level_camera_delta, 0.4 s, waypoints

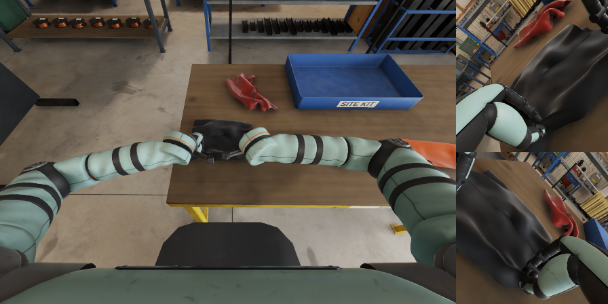R 62 525 314, -2 100 -3, 7 4 100, 1, tips 13 32 104, 17 45 105, 4 45 105. L -100 534 325, 2 100 2, -8 2 -100, 0, tips 13 -32 103, 18 -44 104, 4 -44 104. Base. Head 0 55. Camera 556, 0 86 52, 100 0 0

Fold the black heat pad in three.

R500493502500500500499t501511496i500493497m500496498 L500489503496500501500t501494498i500504498m500503499
